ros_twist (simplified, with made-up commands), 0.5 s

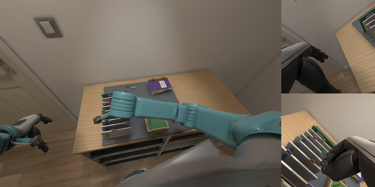R 404 -59 204, -1 0 -100, 99 -17 0, 0, tips 16 44 121, 23 53 124, 6 53 123. L 400 237 236, 0 0 -100, -100 0 0, 96, tips 15 12 123, 21 -106 124, 4 -106 125. Base. Head -23 50. Camera 118 -30 664, 59 -25 -77, -39 -92 0

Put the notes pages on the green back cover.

right_twist: {linear: {x: -0.014, y: 0.037, z: -0.044}, angular: {x: 0.00, y: 0.00, z: -0.05}}
right_gripper: {position: 0.008}
right_thumb: {thumb_x: -0.002, thumb_y: -0.018, thumb_z: 0.007}
right_index: {index_x: 0.002, index_y: 0.010, index_z: 0.004}
right_middle: {middle_x: 0.000, middle_y: 0.009, middle_z: 0.005}
left_twist: {linear: {x: 0.000, y: 0.000, z: 0.000}, angular: {x: 0.00, y: 0.00, z: 0.00}}
left_gripper: {position: 0.096}
left_thumb: {thumb_x: 0.000, thumb_y: 0.000, thumb_z: 0.000}
left_index: {index_x: 0.000, index_y: 0.000, index_z: 0.000}
left_middle: {middle_x: 0.000, middle_y: 0.000, middle_z: 0.000}
cmd_vel: {linear: {x: 0.000, y: 0.000}, angular: {z: 0.000}}
head: {pan: 0.00, tilt: 0.00}
